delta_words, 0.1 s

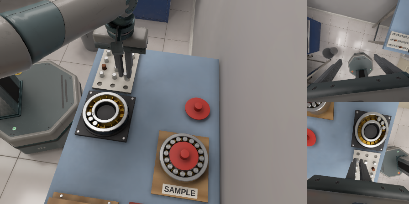R -62 558 421, 0 100 0, -99 0 14, 13. L -182 368 821, 0 100 0, 23 0 -97, 128. Camera 620, 4 87 50, 100 -4 0

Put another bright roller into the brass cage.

R left 17 up 18 near 46 tipaway 0 close 4 L right 0 tipaway 0
